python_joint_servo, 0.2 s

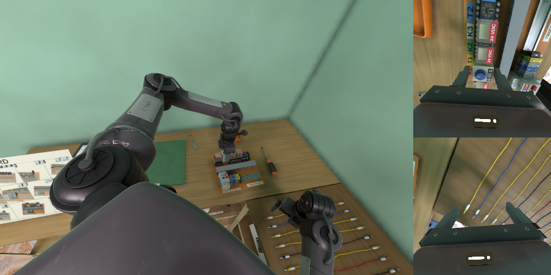R joints 0 -3 -15 103 -11 -104 26, 431 -102 60, 0 0 -100, 0 -100 0, 110. L joints 88 46 -115 85 -64 1 -85, 509 283 80, 0 0 -100, -57 -82 0, 57. Torso joints 805. Base. Head 43 48. Camera 113 55 714, 49 46 -75, 68 -73 0
right.servo_j([0.001, -0.045, -0.264, 1.792, -0.192, -1.807, 0.450])
right.gripper.move(0.110)
left.servo_j([1.543, 0.797, -2.005, 1.483, -1.114, 0.011, -1.485])
left.gripper.move(0.057)
torso.move(0.805)
base.move(0.000, 0.000, 0.000)
head.move(0.750, 0.838)

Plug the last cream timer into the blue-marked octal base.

left.servo_j([1.566, 0.808, -1.996, 1.507, -1.141, 0.016, -1.477])
